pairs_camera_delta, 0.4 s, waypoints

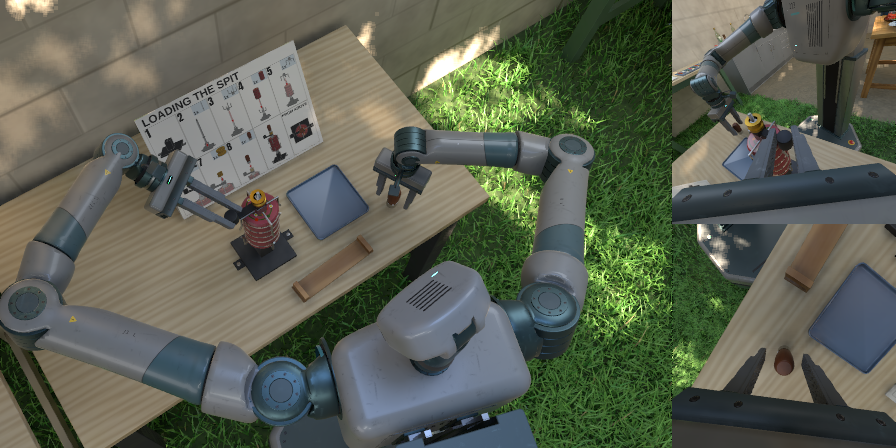R 146 -69 1753, -6 39 92, -87 -47 14, 66. L -216 -16 1433, 79 45 42, -34 89 -30, 27. Base. Camera 2338, 6 -39 -92

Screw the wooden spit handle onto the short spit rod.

R: position x=+0 y=+0 z=+0 grip=-51 | L: position x=+0 y=+0 z=-1 rotation rx=+0.1 ry=+0.1 rz=-0.2 grip=-27 | base forward=+0 left=+0 turn_left=+0.0
